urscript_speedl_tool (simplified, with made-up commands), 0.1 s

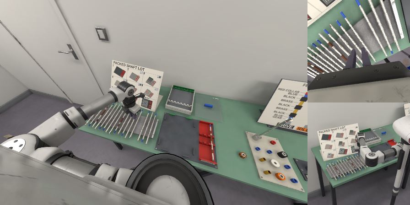R -131 550 369, 1 100 0, 78 -1 -62, 17. Base. Head 16 49. Camera 1440, 0 75 66, 100 0 0

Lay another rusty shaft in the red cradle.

speedl(in_tool([-0.046, -0.210, 0.035, -0.02, 0.00, -0.89]), a=5)
rq_move(215)
set_base([0.000, 0.000, 0.00])
set_head([0.00, 0.00])
